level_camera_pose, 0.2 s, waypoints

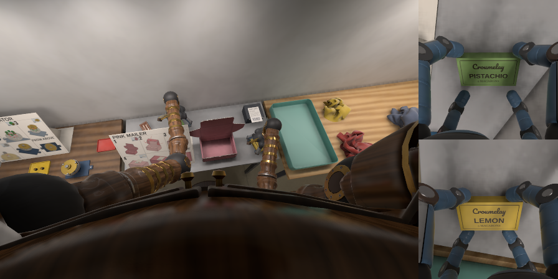R 329 1042 375, 0 100 0, 34 0 94, 81, tips 0 -50 179, 50 -1 180, -1 51 180, -51 1 180. L -208 1031 530, 0 100 -1, -96 0 27, 106, tips 0 63 179, 63 0 179, 0 -63 179, -63 0 179. Base. Camera 1066, 0 93 37, 100 0 0
R582760344500600500534500594081t500500500i500500500m500500500r500500500 L448758383500600499404500527106t500500500i500500500m500500500r500500500 B500500500

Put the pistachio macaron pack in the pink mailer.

R582760344500600500534500594062t500510496i484501494m501483494r517498494 L448760383500600500404500527106
